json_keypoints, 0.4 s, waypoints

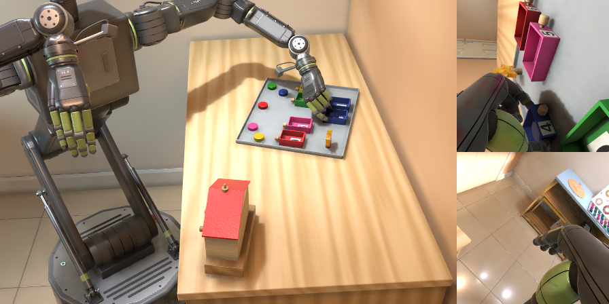R 472 -160 360, -1 0 -100, 94 -34 0, 96, tips 15 -12 123, 21 106 124, 4 106 125, -13 107 122, -28 104 102. L 377 623 26, 52 38 -77, -59 81 0, 28, tips 15 -16 124, 14 -76 125, 6 -44 70, -10 -40 62, -21 -39 57. Base. Camera 1395 -447 1000, -66 45 -61, 59 81 -4
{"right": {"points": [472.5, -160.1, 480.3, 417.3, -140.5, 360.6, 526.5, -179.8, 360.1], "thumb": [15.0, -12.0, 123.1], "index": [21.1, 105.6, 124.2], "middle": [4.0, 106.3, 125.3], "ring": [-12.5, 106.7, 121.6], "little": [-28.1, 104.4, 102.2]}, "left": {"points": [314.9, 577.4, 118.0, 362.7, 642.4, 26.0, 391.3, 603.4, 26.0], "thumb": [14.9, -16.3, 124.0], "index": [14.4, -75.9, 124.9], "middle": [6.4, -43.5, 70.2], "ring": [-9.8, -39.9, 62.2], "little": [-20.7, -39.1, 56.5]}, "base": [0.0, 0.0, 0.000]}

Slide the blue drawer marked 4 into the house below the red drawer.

{"right": {"points": [473.0, -160.7, 480.1, 417.8, -141.0, 360.4, 526.9, -180.3, 359.8]}, "left": {"points": [313.9, 574.0, 136.8, 366.5, 633.5, 45.3, 386.7, 606.3, 45.5], "thumb": [16.8, -40.0, 118.9], "index": [17.6, -53.1, 119.9], "middle": [6.5, -43.6, 65.1], "ring": [-9.8, -39.9, 58.4], "little": [-20.8, -39.6, 53.1]}, "base": [-0.5, 0.4, 0.000]}
